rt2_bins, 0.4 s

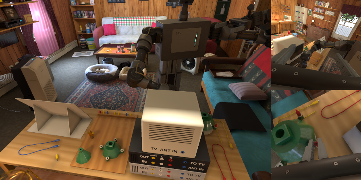R 550 -57 845, 36 52 -78, 83 -56 0, 12. L 382 98 1391, 12 -98 -14, -99 -12 0, 110. Camera 1217 -547 1600, -83 13 -54, 17 98 -3

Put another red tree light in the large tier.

0 128 128 128 128 128 128 193 128 128 128 128 128 128 0
